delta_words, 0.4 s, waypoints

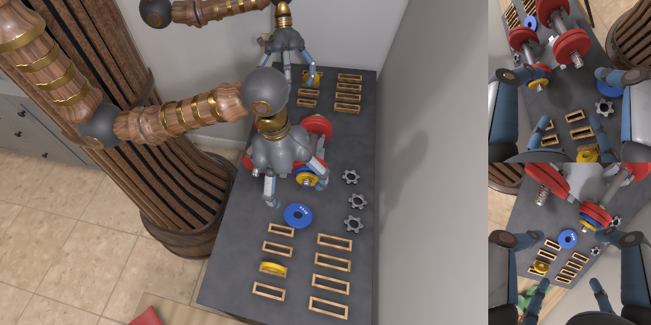R 55 601 343, 18 98 -2, 87 -17 -46, 135, tips 0 -77 179, 77 0 179, 0 78 179, -78 0 179. L 89 673 761, 4 81 -58, -100 5 0, 135, tips 0 77 179, 77 0 179, 0 -78 179, -77 0 179. Base. Camera 1621, -8 84 54, 100 9 0

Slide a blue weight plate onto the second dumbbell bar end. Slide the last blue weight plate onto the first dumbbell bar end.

R right 3 down 4 near 11 tipaway 8 cw 44 tipright 4 open 1t500500500i500500500m500500500r500500500 L left 36 up 17 away 10 tipnear 2 ccw 37 tipleft 23 open 1t500500500i500500500m500500500r500499500 B500500500
